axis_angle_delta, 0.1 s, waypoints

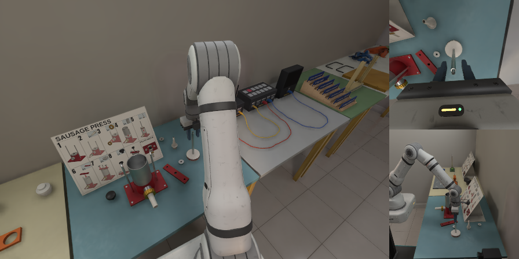R 571 -159 156, 0 0 -100, 1 -100 0, 36. Base. Camera -1 113 775, 66 -32 -67, -44 -90 0

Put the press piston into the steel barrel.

position: -0.1 0.0 -0.7; rotation: 0.66 0.03 -0.75 0.7
base: 0.0 0.0 0.0
